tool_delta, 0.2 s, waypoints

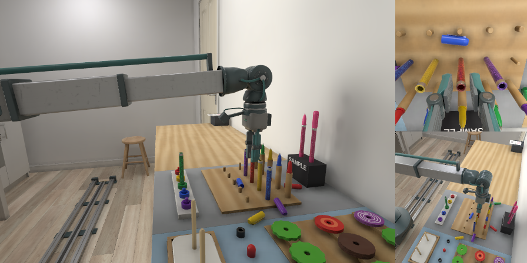R 164 222 640, 0 100 0, -18 0 98, 24. Base. Camera 1141, 0 22 98, 100 2 0

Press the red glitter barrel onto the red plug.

R499500515500500500500 B500501500
